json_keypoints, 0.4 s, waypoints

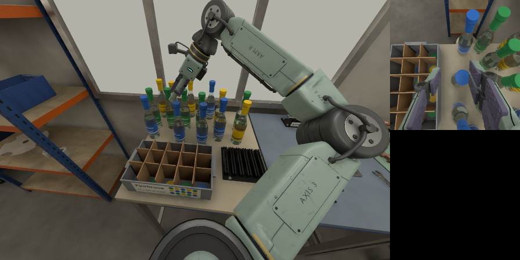R 676 129 285, 3 55 -84, 100 -3 2, 46. Base. Head 6 42. Camera 240 9 508, 74 8 -67, 11 -99 0
{"arm": {"points": [671.7, 63.3, 385.6, 642.6, 130.3, 284.8, 708.5, 128.1, 285.9]}, "base": [0.0, 0.0, 0.000], "head": [0.106, 0.735]}

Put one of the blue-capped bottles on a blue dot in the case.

{"arm": {"points": [684.2, 69.4, 383.4, 659.9, 142.1, 285.3, 725.5, 134.1, 285.4]}, "base": [-0.2, 0.1, 0.000], "head": [0.104, 0.734]}
